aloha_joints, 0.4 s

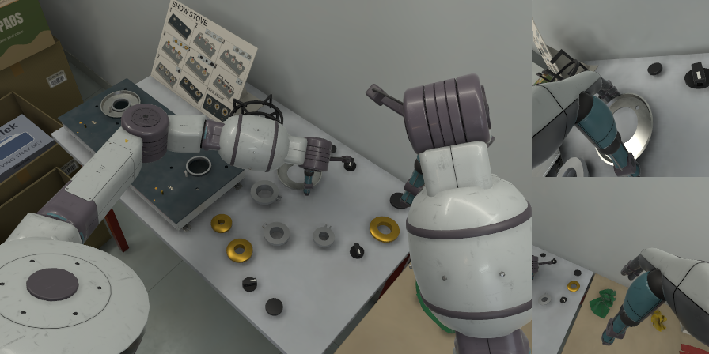R joints 136 36 -51 95 72 -115 48, 716 -172 582, 0 0 -100, 100 0 0, 119, tips 21 -14 152, 30 130 154, 6 130 155. L joints 115 36 -95 79 49 -95 107, 892 302 14, -4 8 -100, -46 -89 -5, 119, tips 21 26 146, 31 -131 152, 6 -131 153. Torso joints 366. Base. Camera 188 -366 1183, 40 48 -78, 77 -63 1
[2.001, 0.629, -1.662, 1.374, 0.850, -1.655, 1.860, 1.00, 0.021, 0.026, 0.146, 0.031, -0.131, 0.152, 0.006, -0.131, 0.153, 2.368, 0.633, -0.891, 1.654, 1.253, -2.001, 0.841, 1.00, 0.021, -0.014, 0.152, 0.030, 0.130, 0.154, 0.006, 0.130, 0.155, 0.366, 0.000, 0.000, 0.000]

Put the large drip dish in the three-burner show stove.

[2.010, 0.631, -1.673, 1.380, 0.860, -1.655, 1.863, 1.00, 0.020, 0.020, 0.148, 0.031, -0.121, 0.155, 0.005, -0.126, 0.154, 2.365, 0.635, -0.892, 1.658, 1.253, -2.000, 0.842, 1.00, 0.021, -0.014, 0.152, 0.030, 0.130, 0.154, 0.006, 0.130, 0.155, 0.368, 0.000, 0.000, 0.000]
